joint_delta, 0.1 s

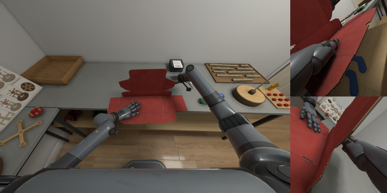R joints 36 35 -22 75 96 -69 -75, 638 -137 829, 17 34 -92, 7 93 36, 28, tips 57 104 74, 33 143 96, 6 153 101, -22 144 97. L joints -10 40 -34 119 37 -29 -9, 447 97 731, 22 -29 -93, -67 65 -36, 31, tips 58 -103 74, 34 -144 94, 6 -156 98, -22 -147 93. Torso joints 621. Base. Head 0 52. Camera 123 0 1370, 62 0 -78, 0 -100 0

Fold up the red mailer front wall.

R501503482481525454554502t503499500i500500501m500500500r500499501 L519496491484500452515485t500500500i499507508m500514515r501511512 B500500500 E500499
